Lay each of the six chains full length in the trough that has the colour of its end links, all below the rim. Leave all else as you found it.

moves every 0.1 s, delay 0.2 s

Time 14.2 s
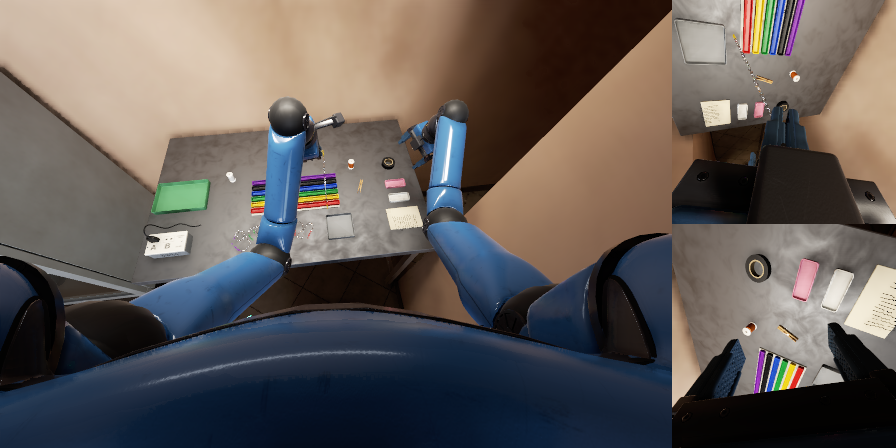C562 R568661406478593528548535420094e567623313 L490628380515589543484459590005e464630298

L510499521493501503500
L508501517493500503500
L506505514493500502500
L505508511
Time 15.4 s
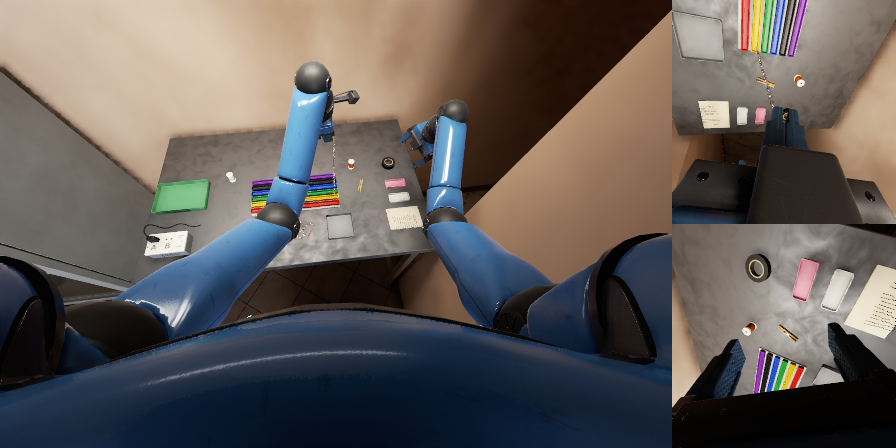C562 R568661406478593528548535420094e567623313 L496632394510595530486472595005e469617312

hold
hold
hold
hold
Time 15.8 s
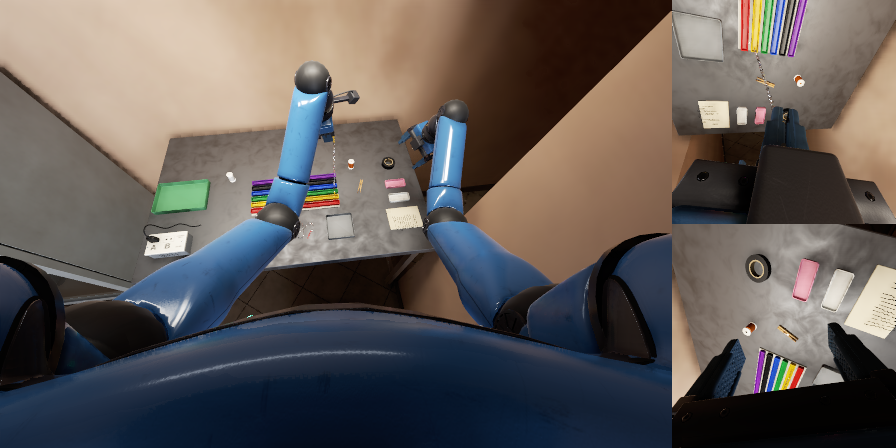C562 R568661406478593528548535420094e567623313 L496632394510595530486472595005e469617312

hold
hold
hold
hold
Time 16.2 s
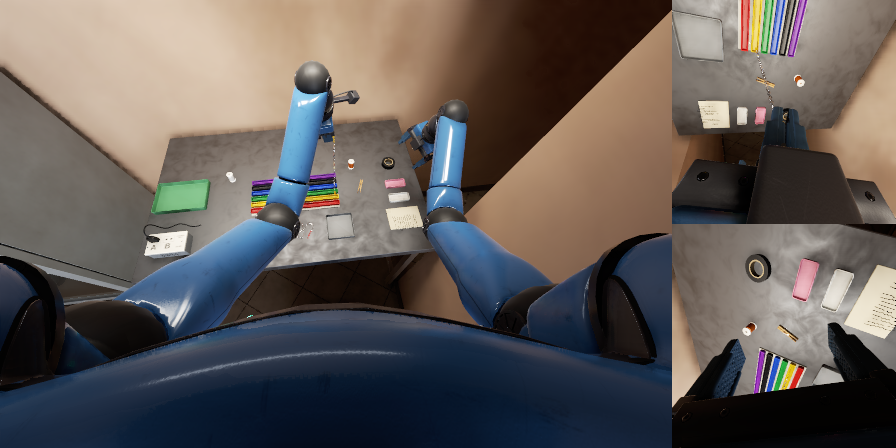C562 R568661406478593528548535420094e567623313 L496632394510595530486472595005e469617312

L498501500
L495502499500500501500
L491505498
L488508498
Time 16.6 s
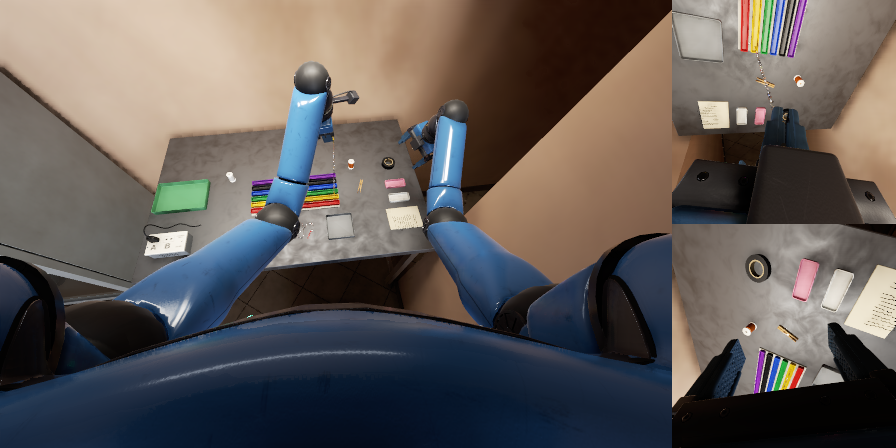C562 R568661406478593528548535420094e567623313 L495632394510595529486472595005e469618311

L484512498
L481516497500500501500
L476522497500500502500
L472527497501500502500
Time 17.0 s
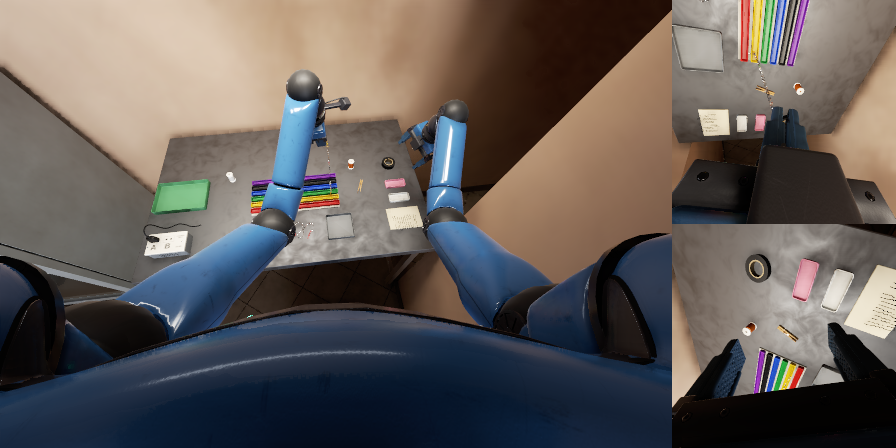C562 R568661406478593528548535420094e567623313 L488637393509595529486472595005e465621309

L468532496501500502500
L466535495500500502500
L464536495500499502500
L463537496501499502500
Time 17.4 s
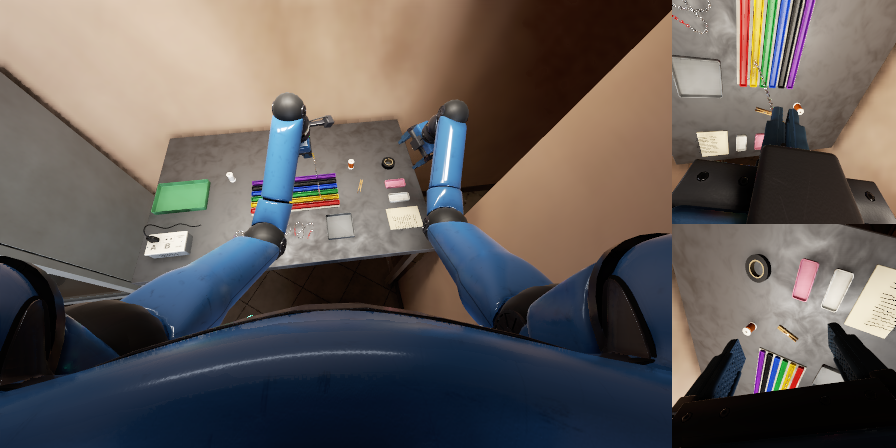C562 R568661406478593528548535420094e567623313 L474651392506595530487471595005e458629302

L463537496501500502500
L462537495500500502500
L462537495500500503500
L462537495501499503500
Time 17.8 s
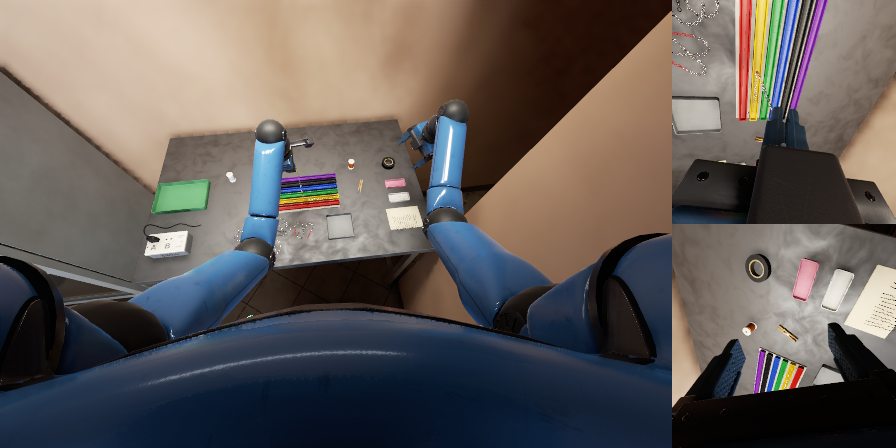C562 R568661406478593528548535420094e567623313 L458668390503595530487470595005e451634295

L463536495501499503500
L463537495
L463537495500500502500
L463537495500500503500
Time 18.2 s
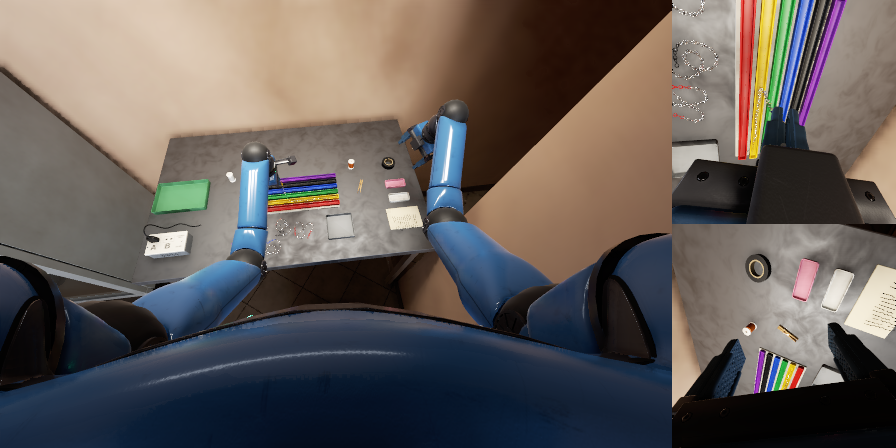C562 R568661406478593528548535420094e567623313 L441685388500595531488469594005e446637290

L463536495500499503500
L464535495500499503500
L467532496
L470527496500500502500
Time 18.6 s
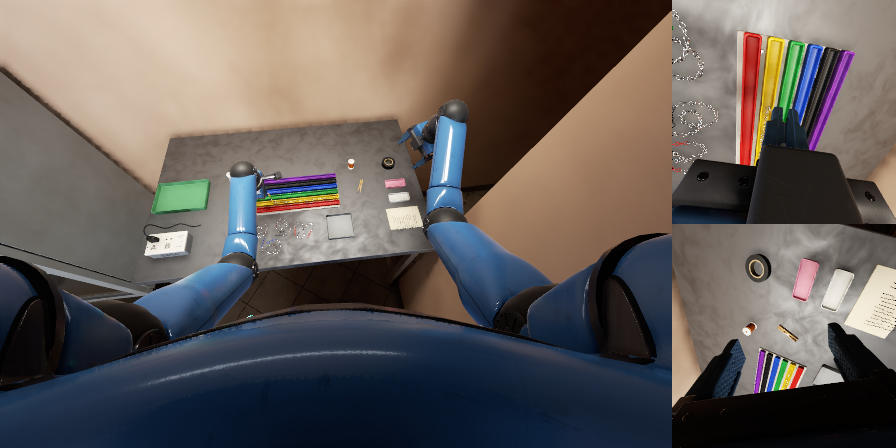C562 R568661406478593528548535420094e567623313 L425701385496595530488469594005e441637289

L477519496
L485512497
L493505499500500501500
hold
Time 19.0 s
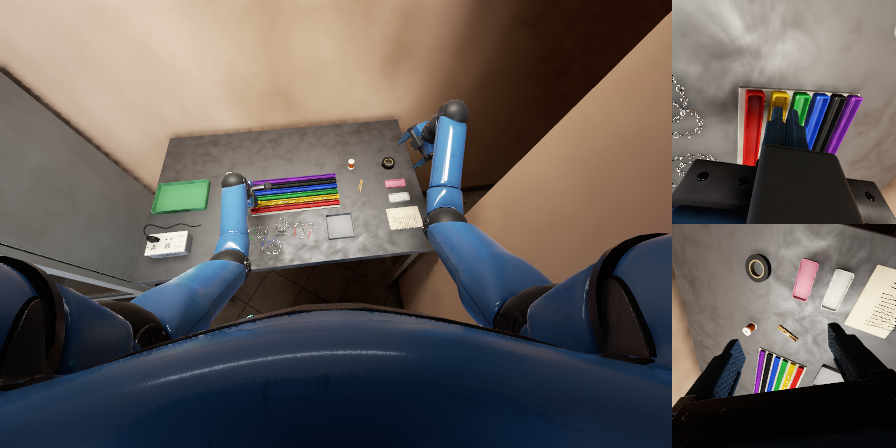C562 R568661406478593528548535420094e567623313 L415711384494595530489469595005e437636291

L500499500
hold
L500499500500500500507
hold
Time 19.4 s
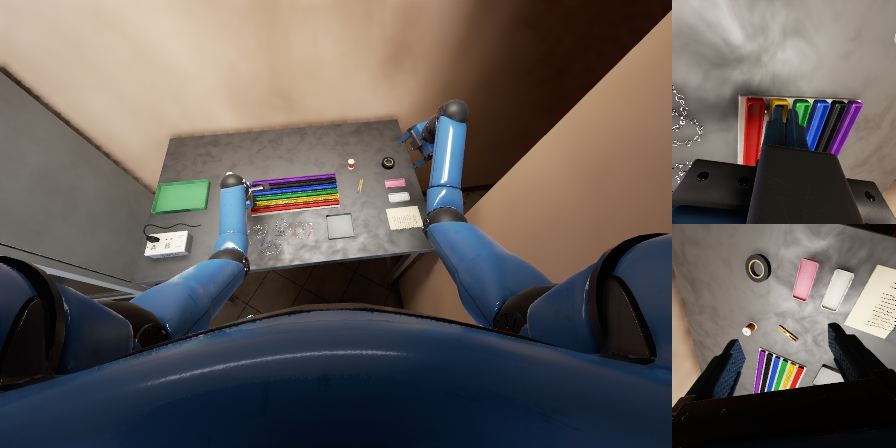C562 R568661406478593528548535420094e567623313 L414711384494595530489469595005e437636291

hold
hold
hold
hold
L500500499
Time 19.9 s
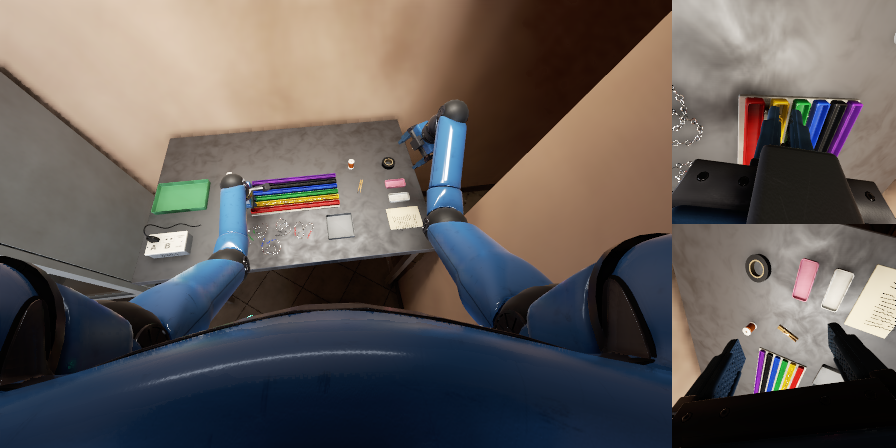C562 R568661406478593528548535420094e567623313 L414711384494595530489469595012e437636291

hold
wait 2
L502492498501496499533
L507483496501491497500
L517477490501487494500
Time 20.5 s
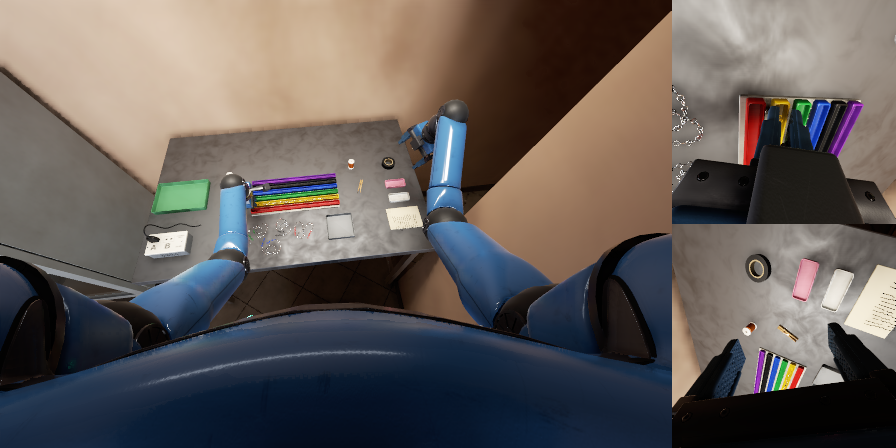C562 R568661406478593528548535420094e567623313 L414710384493595531487469594012e437637290

L527475483501485492500
L536479477501483490500
L542485474500482489500
L546492471500482489500
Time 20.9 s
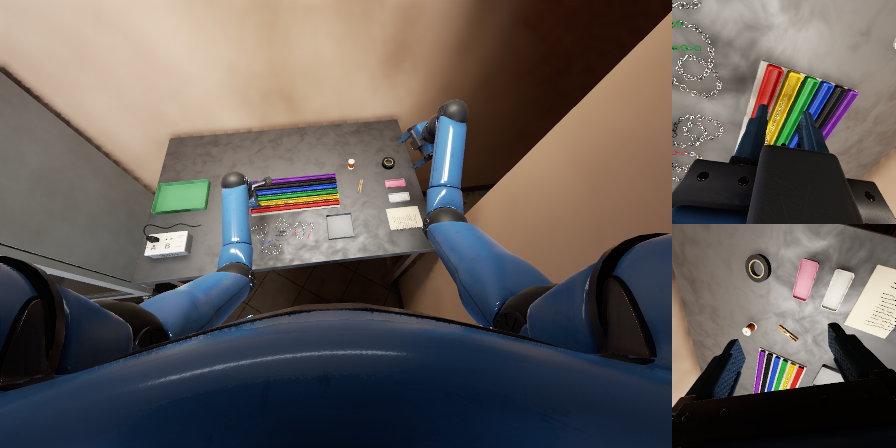C562 R568661406478593528548535420094e567623313 L425700377497595531463470588045e442642280

L547497471500482489500
L547502471499483489500
L547505471498484489500
L547508471497485489500
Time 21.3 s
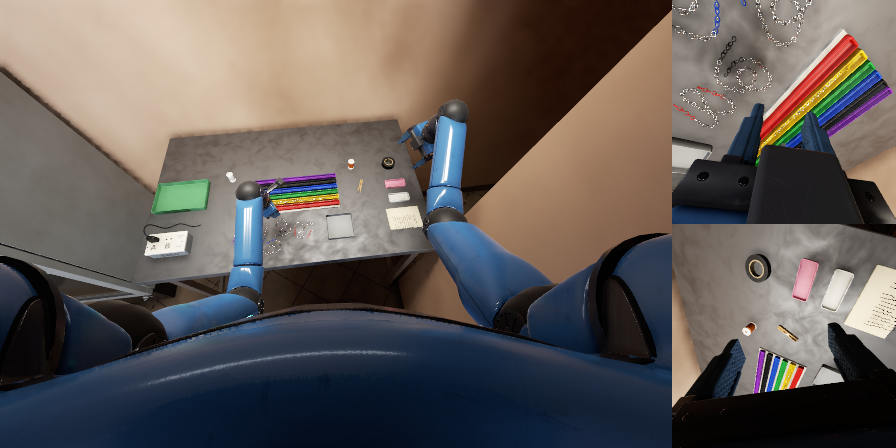C562 R568661406478593528548535420094e567623313 L446698365504595531436478574045e447646266

L546510472497486489500
L541511475497487490500
L534512478497489491500
L525510484497492493500
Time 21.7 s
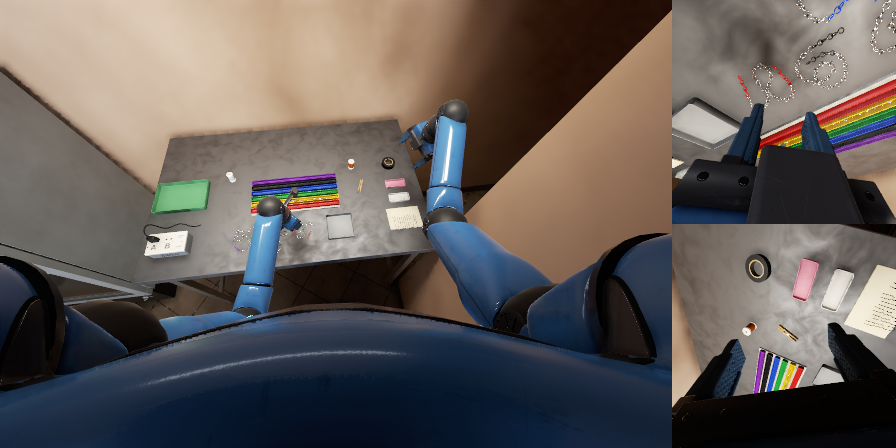C562 R568661406478593528548535420094e567623313 L463701354511595530421491560045e449648258

L517508490498495496500
L508504495499497498500
hold
L500500500
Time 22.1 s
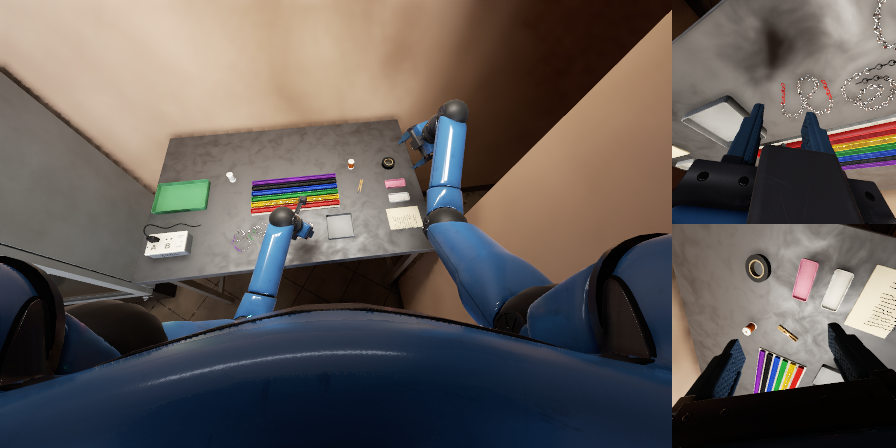C562 R568661406478593528548535420094e567623313 L473705348516595528414500551045e449648253

hold
L500501501500500500474
L502507505
L505514509
L507517511500499500500
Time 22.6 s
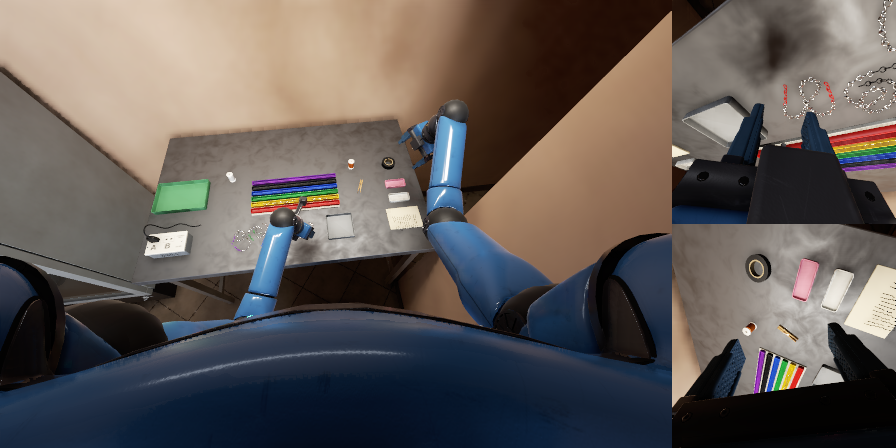C562 R568661406478593528548535420094e567623313 L474706348516595528414500550045e450648254

L506517511
L504516508
L502514504500499500500
L501510501
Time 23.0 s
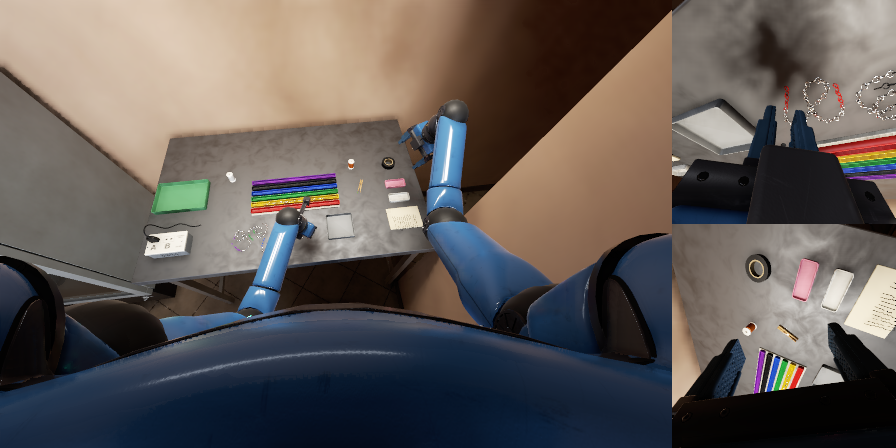C562 R568661406478593528548535420094e567623313 L476713353516595528413500550019e451648259

L500505498
L495502491
L492501485501499500500
L494501488
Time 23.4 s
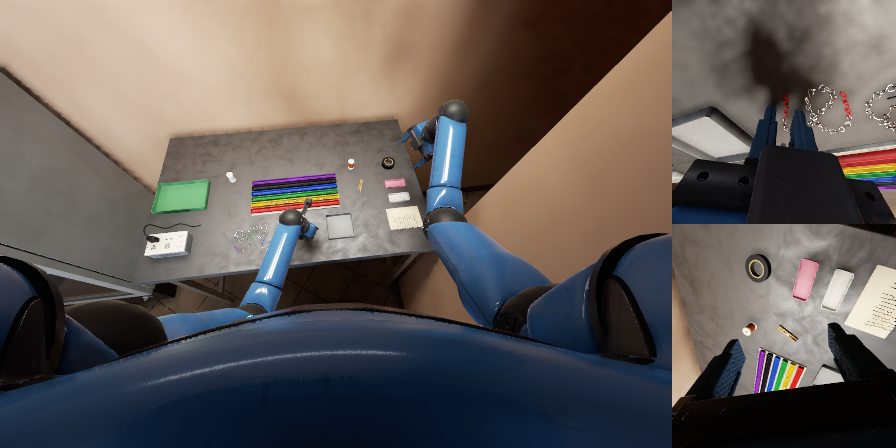C562 R568661406478593528548535420094e567623313 L476717353516595528413500549019e451648258

hold
hold
L500501500499500500487
hold
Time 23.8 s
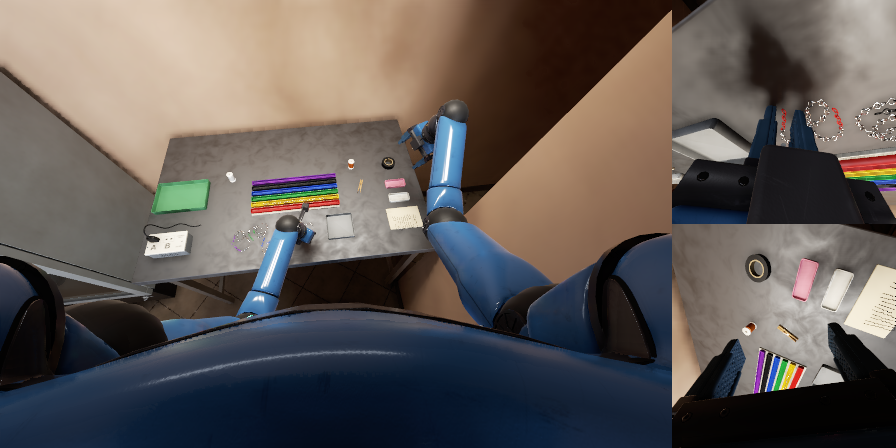C562 R568661406478593528548535420094e567623313 L474718349515595529412500548019e450648255

hold
hold
hold
hold
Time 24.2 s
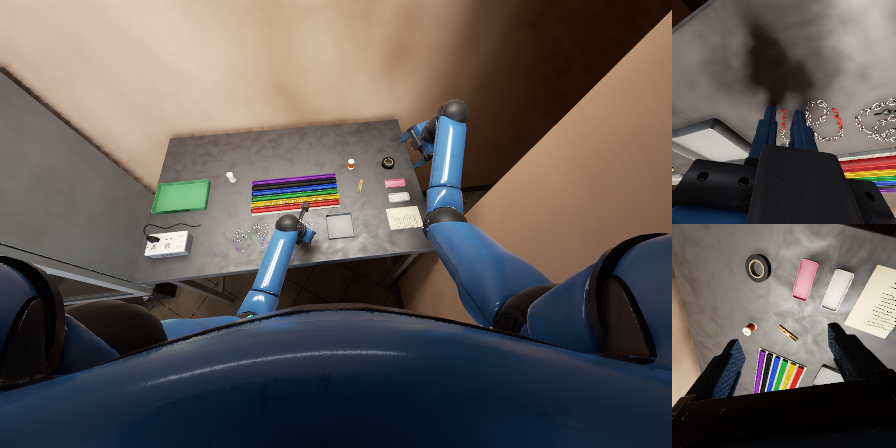C562 R568661406478593528548535420094e567623313 L474718349515595528412500548015e450648255

hold
hold
L499490501
L499478501
L498465502501501501500
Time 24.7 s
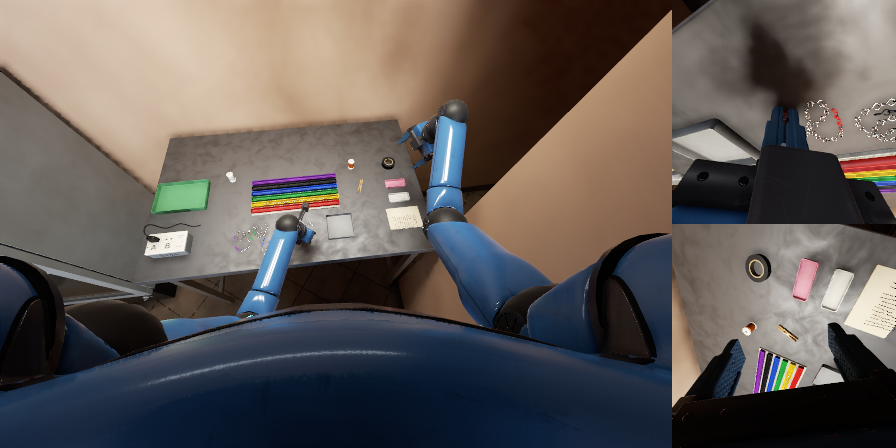C562 R568661406478593528548535420094e567623313 L474716349515595528412500548005e450648255

L497455502501502502500
L497451503501504503500
L496452504502506504500
L495452504502507504500
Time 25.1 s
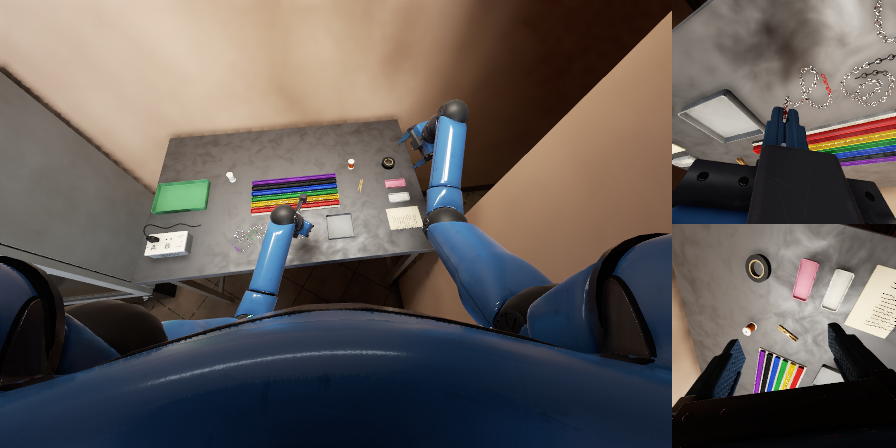C562 R568661406478593528548535420094e567623313 L473698350514595529414497551005e450648255

L495452504501508505500
L495452504501508505500
L495452505502508505500
L495452505504508505500
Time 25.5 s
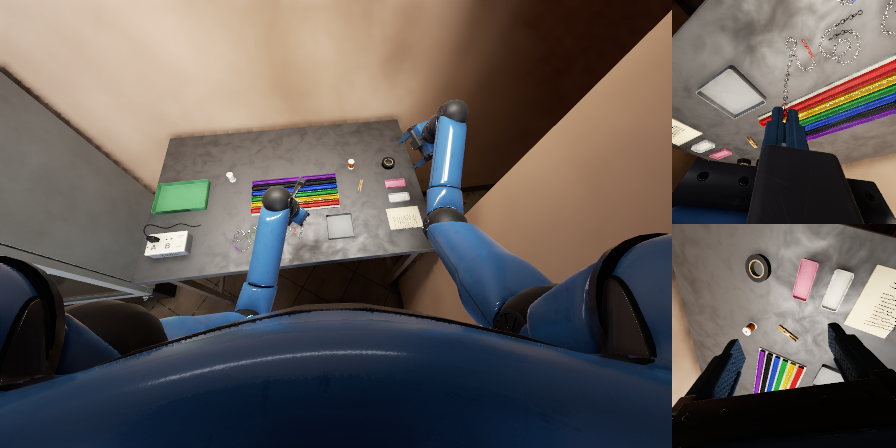C562 R568661406478593528548535420094e567623313 L471677352511595530421490560005e451647260

L496452504505508504500
L496452503507508504500
L495453503508508504500
L496461503508508504500
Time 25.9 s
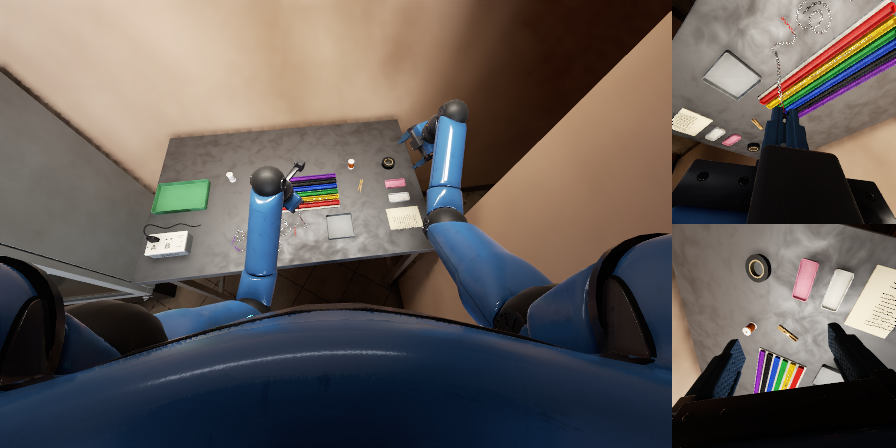C562 R568661406478593528548535420094e567623313 L468655353508593537430479568005e452646267

L497471503508509504500
L498479502508509504500
L499484501506509504500
L500488500504509505500
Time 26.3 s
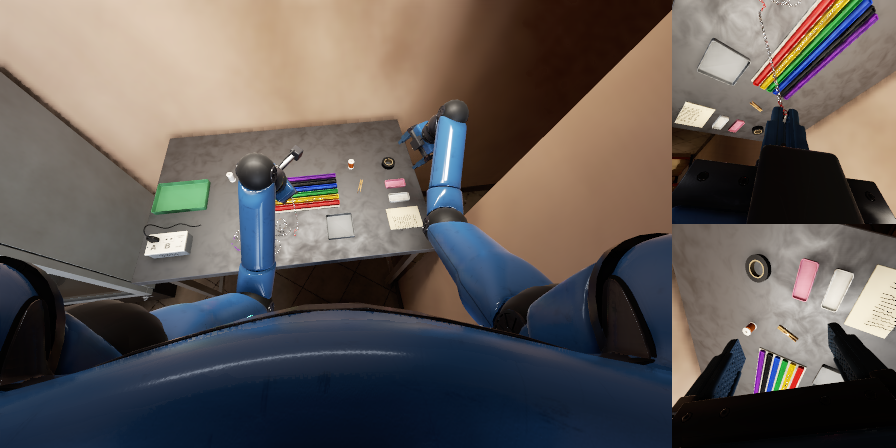C562 R568661406478593528548535420094e567623313 L467641354509588547441466573005e452645270

L500491500504509505500
L500493500504509505500
L500494500503508505500
L500494500502508504500
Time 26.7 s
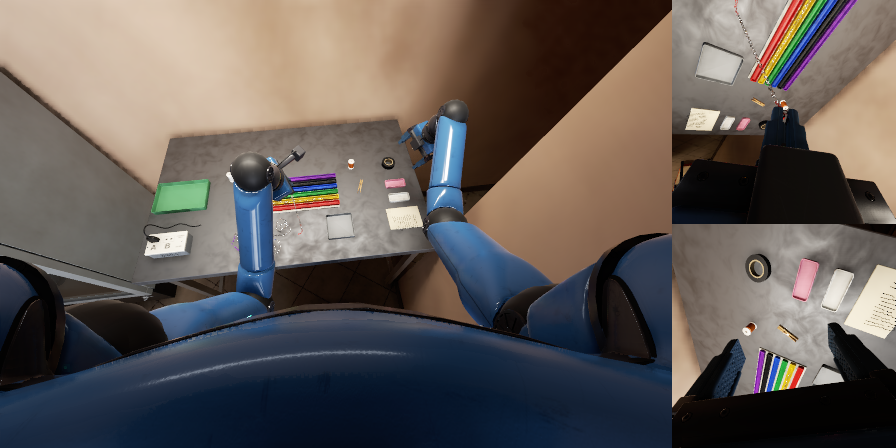C562 R568661406478593528548535420094e567623313 L467637355509585551455458578005e452645270

L500495500501507504500
L500496500501505503500
L501496500502503502500
L502495501502502501500
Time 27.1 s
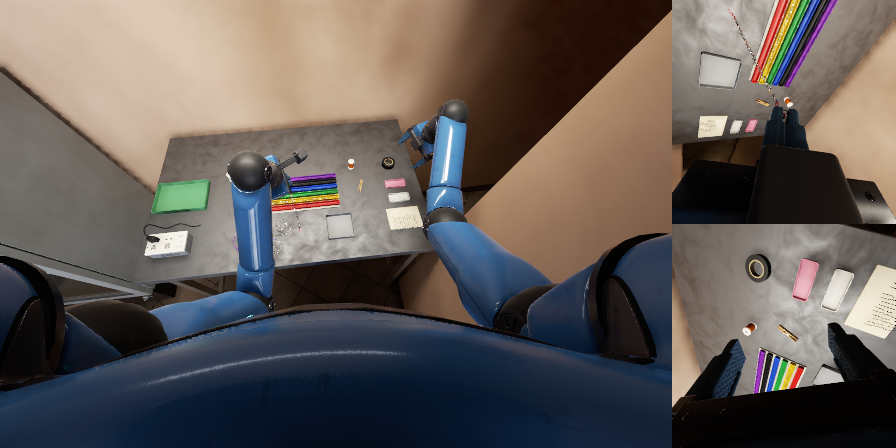C562 R568661406478593528548535420094e567623313 L467635355509585552465453581005e453645271

L504494503501502500500
L507491506502502500500
L509487509503502499500
L512485512503502499500
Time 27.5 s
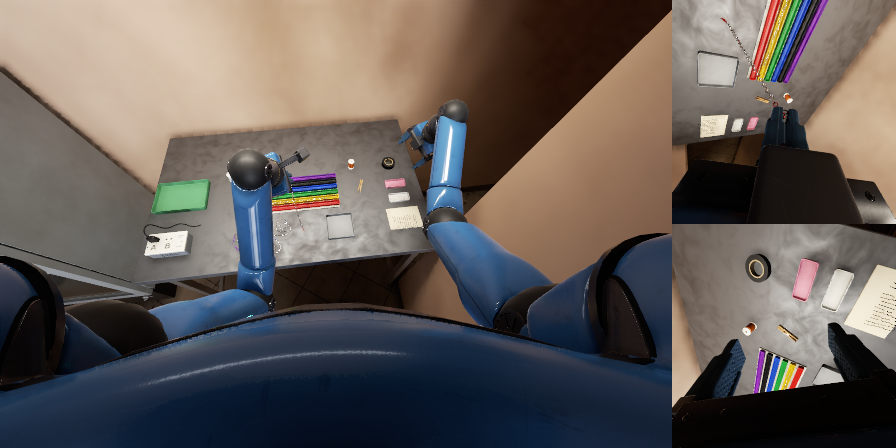C562 R568661406478593528548535420094e567623313 L469632356510583555468451581005e453644273

L515486514502502499500
L518490516501503500500
L521494519499504501500
L523497522497504501500
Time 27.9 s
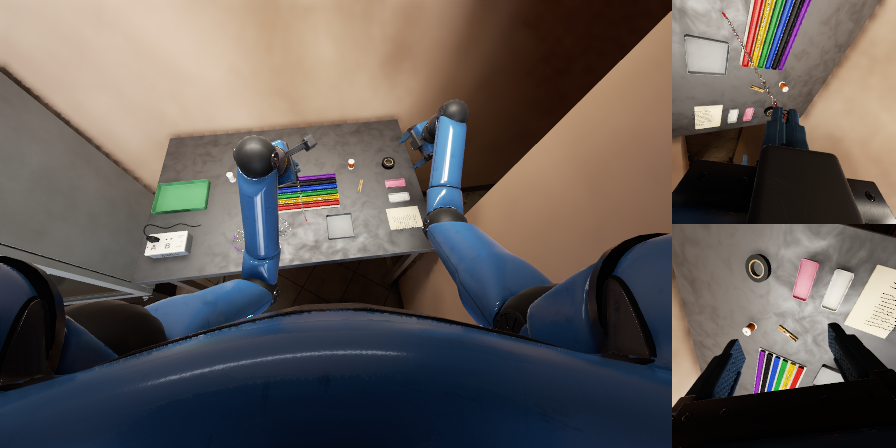C562 R568661406478593528548535420094e567623313 L474627361513581557470449580005e455642279

L524499523496504501500
L525500523495504501500
L525499523494504501500
L524499522494504502500
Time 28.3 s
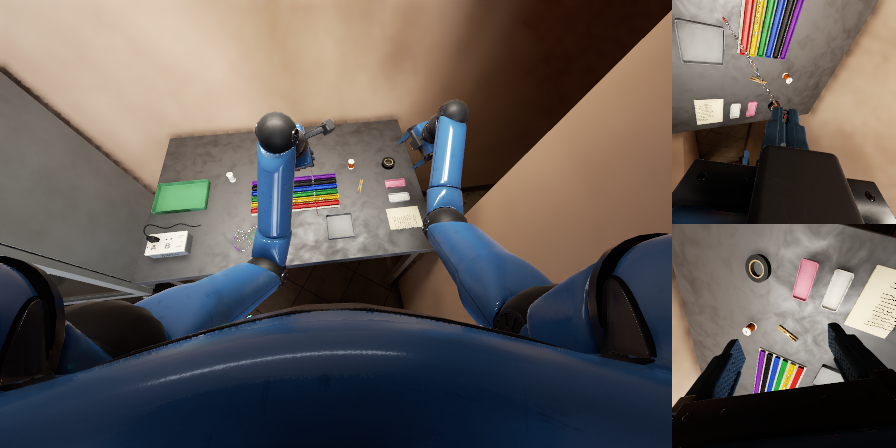C562 R568661406478593528548535420094e567623313 L484626371514584552476452585005e460637289

L522499520494503502500
L518499517495502501500
L516499514496502501500
L513502512496502502500
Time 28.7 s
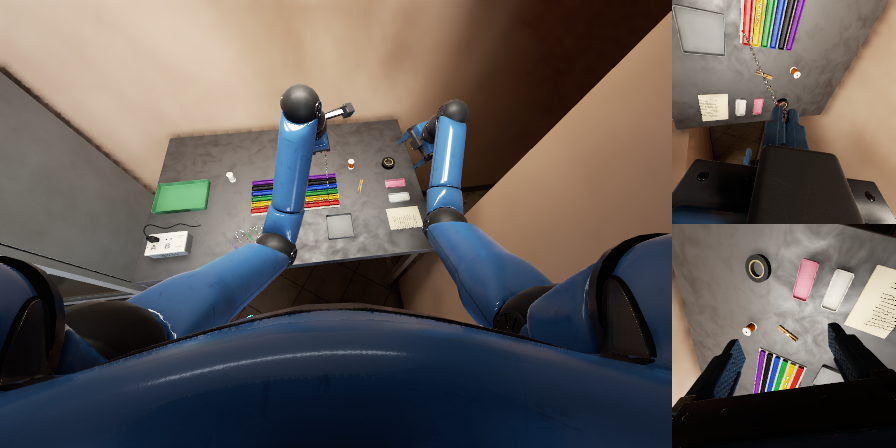C562 R568661406478593528548535420094e567623313 L494626381514589542482460590005e466629300

L510505510495502502500
L507508507494501502500
L505508504494500502500
L503505502
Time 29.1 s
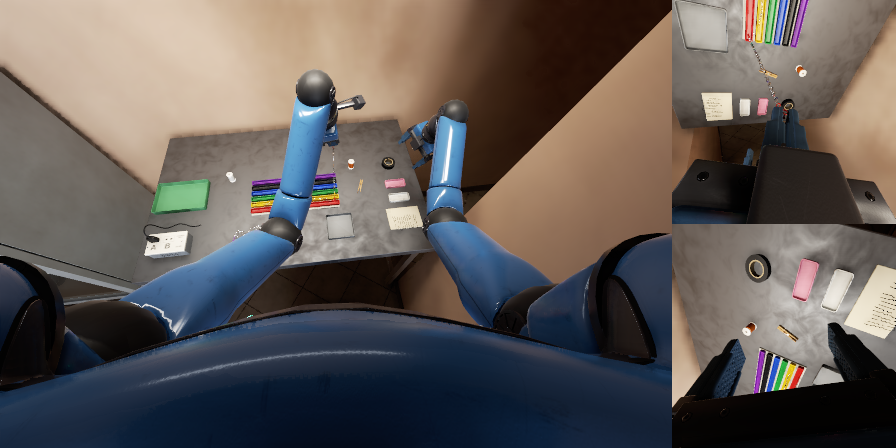C562 R568661406478593528548535420094e567623313 L500628387512593534486468594005e471622307

L501501500499500500500
hold
hold
hold
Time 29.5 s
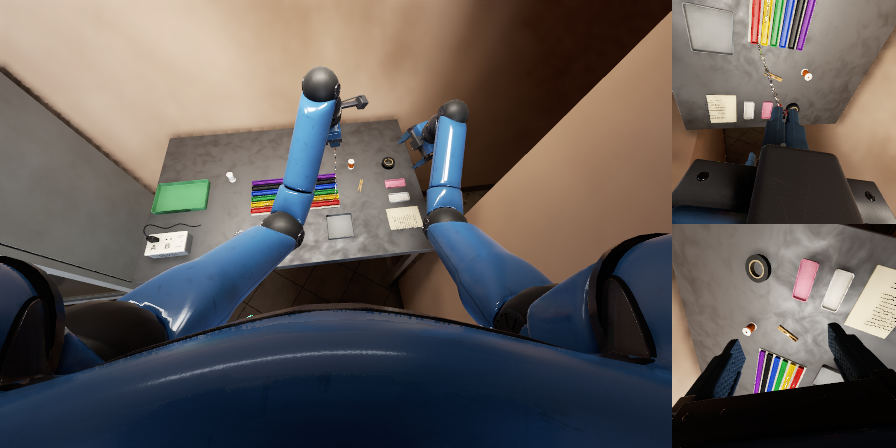C562 R568661406478593528548535420094e567623313 L501630387511595530486471595005e471620308

L500500500
hold
hold
hold
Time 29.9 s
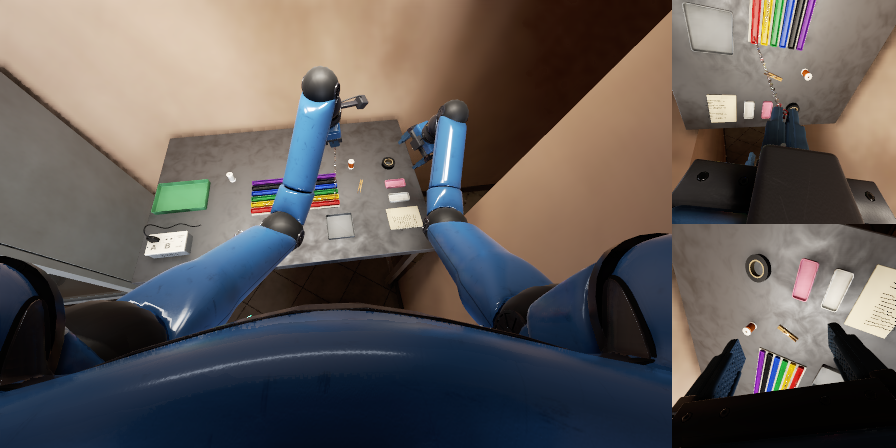C562 R568661406478593528548535420094e567623313 L501630387512595531486471595005e471620308

hold
hold
hold
hold
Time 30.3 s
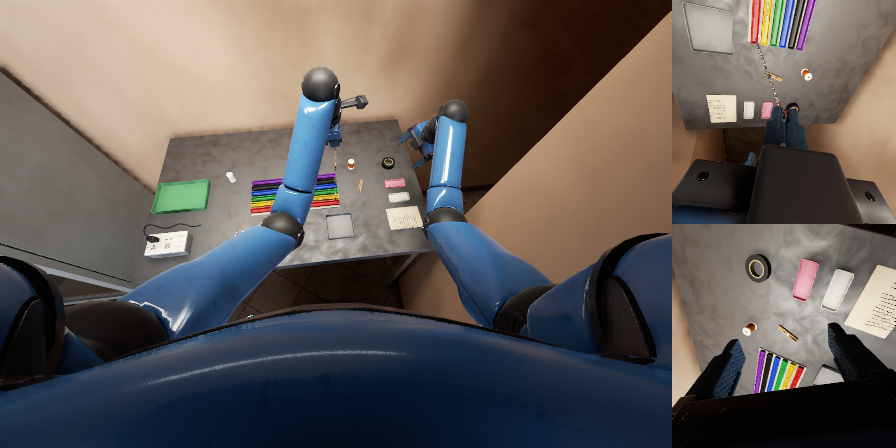C562 R568661406478593528548535420094e567623313 L501630387512595531486471595005e471620308

hold
hold
hold
hold
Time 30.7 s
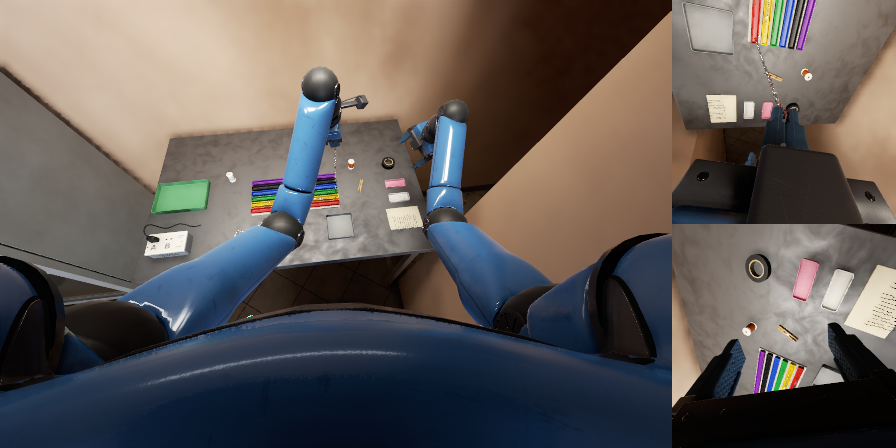C562 R568661406478593528548535420094e567623313 L501630387512595531486471595005e471620308

hold
L497501499
L494502499500500501500
L491505499
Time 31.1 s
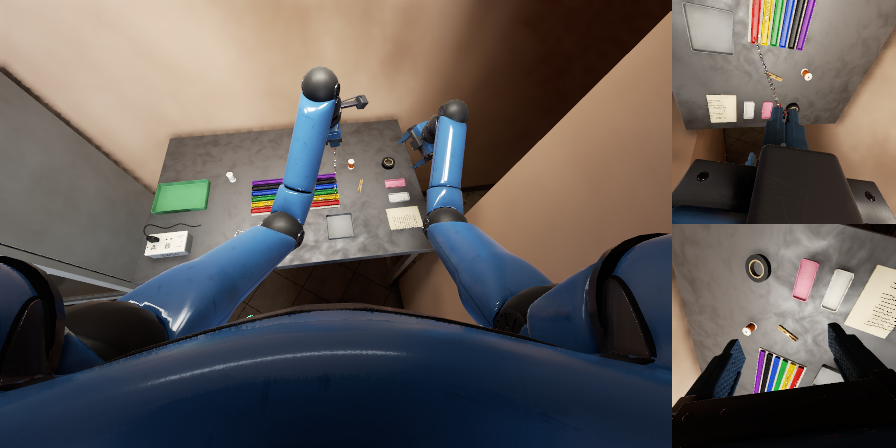C562 R568661406478593528548535420094e567623313 L500630387512595531486471595005e471621308

L487508498
L483513497500500501500
L481516497
L477522497501500501500
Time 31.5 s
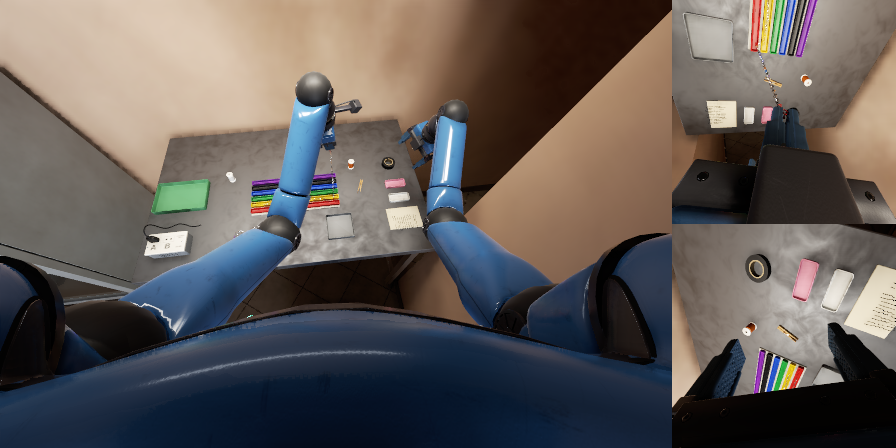C562 R568661406478593528548535420094e567623313 L495634386510595531486471595005e468623306

L472527497501500502500
L469532496500500502500
L466535496500499502500
L464537496500499502500
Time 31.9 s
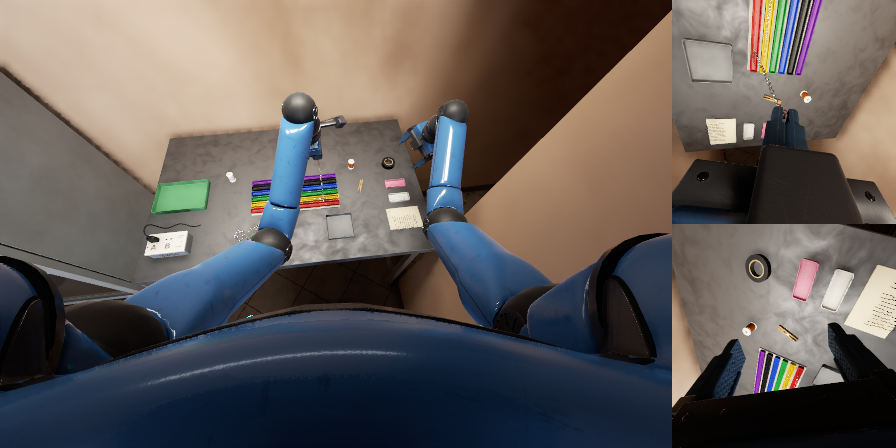C562 R568661406478593528548535420094e567623313 L483645385508595531487470595005e462630300

L463537495501500503500
L463537495501500503500
L463537495500499503500
L463537495
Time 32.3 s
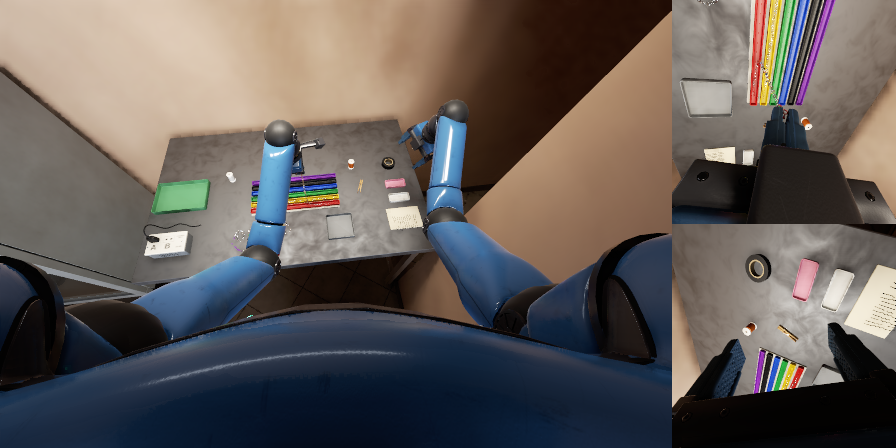C562 R568661406478593528548535420094e567623313 L469660383505595532487469594005e456635293

L462538495500500502500
L462538495500500503500
L463537496500499503500
L463537496500499503500
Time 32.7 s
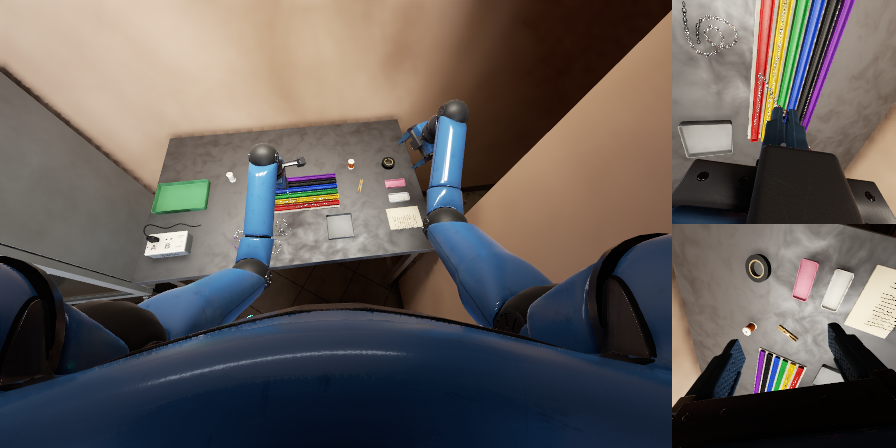C562 R568661406478593528548535420094e567623313 L450679381501595531488469594005e449640284

L463537495500500503500
L463537495500500503500
L464536495500499503500
L466534495500499503500
